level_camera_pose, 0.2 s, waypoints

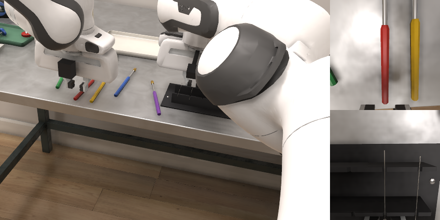R 114 483 854, -3 99 -13, -98 0 22, 12. L -175 479 801, 0 100 0, 95 1 -30, 22. Camera 516, 5 56 83, 100 -8 0
R528621464497599487402500522012 L456620450500600500595501470022

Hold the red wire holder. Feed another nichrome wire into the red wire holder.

R528621463497599487402500522012 L456622450500600500596500471022
